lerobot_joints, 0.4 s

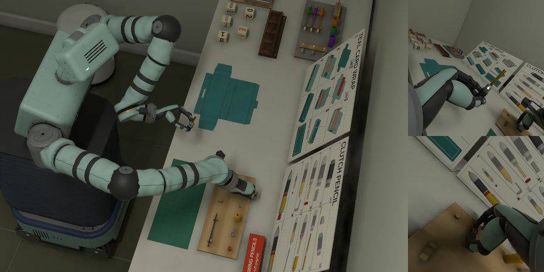R joints 121 49 -110 74 -110 48 -129, 739 -139 5, 1 8 -100, 100 -1 1, 6, tips 14 24 90, 15 48 91, 6 37 57. L joints 142 26 -111 129 104 -140 -78, 517 3 120, 87 -41 -26, -43 -90 0, 10, tips 12 -27 105, 18 -50 105, 3 -50 105. Torso joints 92. Base. Camera 791 -1051 1777, -11 52 -84, 97 24 2
{"right_j1.pos": 121.0, "right_j2.pos": 49.3, "right_j3.pos": -110.1, "right_j4.pos": 74.0, "right_j5.pos": -109.7, "right_j6.pos": 47.9, "right_j7.pos": -129.1, "right_grip.pos": 8, "right_thumb_x.pos": 14.2, "right_thumb_y.pos": 23.6, "right_thumb_z.pos": 90.1, "right_index_x.pos": 15.4, "right_index_y.pos": 47.9, "right_index_z.pos": 91.4, "right_middle_x.pos": 5.8, "right_middle_y.pos": 37.1, "right_middle_z.pos": 57.0, "left_j1.pos": 142.3, "left_j2.pos": 26.1, "left_j3.pos": -111.3, "left_j4.pos": 129.2, "left_j5.pos": 104.3, "left_j6.pos": -140.3, "left_j7.pos": -77.7, "left_grip.pos": 12, "left_thumb_x.pos": 12.2, "left_thumb_y.pos": -27.3, "left_thumb_z.pos": 104.8, "left_index_x.pos": 18.2, "left_index_y.pos": -49.9, "left_index_z.pos": 104.9, "left_middle_x.pos": 2.9, "left_middle_y.pos": -49.8, "left_middle_z.pos": 105.4, "t1.pos": 92.4, "forward.pos": 0.0, "left.pos": 0.0, "turn_left.pos": 0.0}

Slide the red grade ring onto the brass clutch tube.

{"right_j1.pos": 122.1, "right_j2.pos": 50.2, "right_j3.pos": -110.1, "right_j4.pos": 74.9, "right_j5.pos": -109.2, "right_j6.pos": 48.9, "right_j7.pos": -130.0, "right_grip.pos": 4, "right_thumb_x.pos": 14.1, "right_thumb_y.pos": 25.0, "right_thumb_z.pos": 89.3, "right_index_x.pos": 15.5, "right_index_y.pos": 43.7, "right_index_z.pos": 89.8, "right_middle_x.pos": 5.8, "right_middle_y.pos": 37.1, "right_middle_z.pos": 55.0, "left_j1.pos": 142.5, "left_j2.pos": 26.0, "left_j3.pos": -111.3, "left_j4.pos": 129.3, "left_j5.pos": 104.5, "left_j6.pos": -140.3, "left_j7.pos": -77.5, "left_grip.pos": 0, "left_thumb_x.pos": 14.2, "left_thumb_y.pos": -48.3, "left_thumb_z.pos": 96.8, "left_index_x.pos": 17.2, "left_index_y.pos": -38.1, "left_index_z.pos": 100.1, "left_middle_x.pos": 3.5, "left_middle_y.pos": -41.6, "left_middle_z.pos": 101.8, "t1.pos": 92.2, "forward.pos": 0.1, "left.pos": 0.3, "turn_left.pos": 0.0}
